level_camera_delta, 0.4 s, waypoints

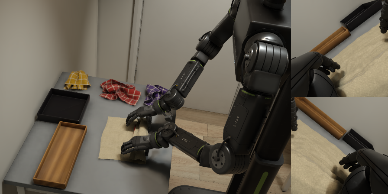R 85 1088 1131, -21 97 -10, -98 -20 8, 81, tips 13 -10 103, 18 88 104, 3 88 105, -10 89 102, -23 84 88. L 74 1088 990, -20 97 13, 98 21 -7, 81, tips 12 9 103, 17 -85 106, 3 -88 105, -11 -89 103, -24 -87 86. Base. Camera 1111, 7 63 77, 99 -11 0

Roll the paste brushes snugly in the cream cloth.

R490498501t500501501i500500500m500500500r500500500l499503498 L491498501t500500500i500497499m500500500r500500500l501499499 B500500500
